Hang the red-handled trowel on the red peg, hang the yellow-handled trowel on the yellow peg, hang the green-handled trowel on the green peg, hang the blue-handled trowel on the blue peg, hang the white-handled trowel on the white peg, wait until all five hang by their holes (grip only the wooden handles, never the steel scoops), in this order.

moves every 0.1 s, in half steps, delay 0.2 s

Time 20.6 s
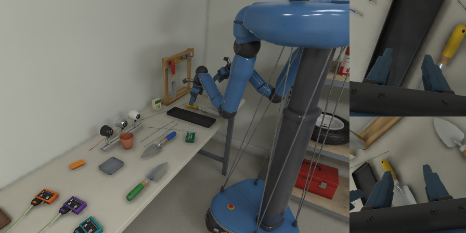C529 R579648634454577543584523549052e660647568 L529671603477597512537497593052e569645529

R624542505478528491500 L518530587502516509500
R623542503476530489500 L513536567502516509500
R615538500478532488500 L507532543502514509500
R602534498481534488500 L502522520503510506500
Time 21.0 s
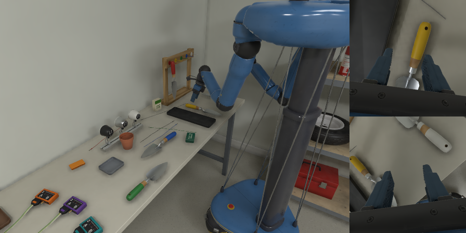C529 R606657636467587537593524527052e670648561 L534677624473595516547499588052e570641540

R578526496485528489500 L498514504
R545514496490518493500
R523508498493510495500
hold
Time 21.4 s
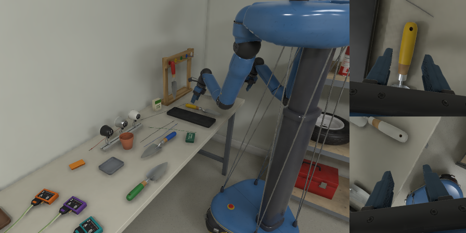C529 R626664635481593531598519504052e673649558 L534682628470594518552500585052e570641540

hold
hold
hold
L497510503499500501500
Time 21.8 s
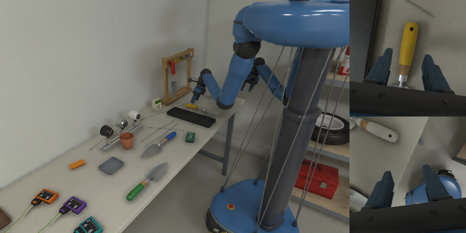C529 R628665635483594529598518500052e673649558 L534682628470594518552500585052e570641540

L491524505499502501500
L487536509
L485542511
L488538508
